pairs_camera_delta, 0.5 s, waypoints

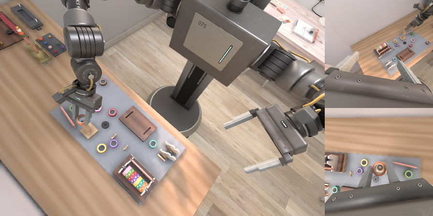R -297 38 599, -35 75 56, -90 -43 2, 37. L 191 94 410, -82 45 35, -16 -77 62, 110. Camera 1566, 18 -41 -89

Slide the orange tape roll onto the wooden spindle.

R: position x=-15 y=+31 z=+62 rotation rx=+0.0 ry=-0.1 rz=-0.1 grip=-2 | L: position x=+0 y=+0 z=+0
